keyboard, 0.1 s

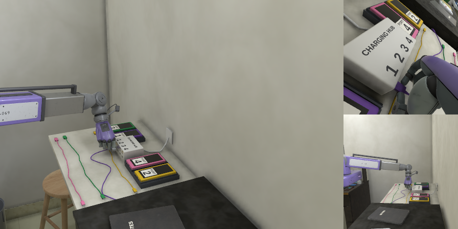R -251 769 1369, 0 99 15, 43 13 -89, 0, tips 15 34 105, 19 62 103, 7 33 70, -8 28 64, -18 31 56. Base. Camera 781, 1 39 92, 100 -3 0

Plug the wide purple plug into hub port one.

> a4 s2 l1 index 0 1 1
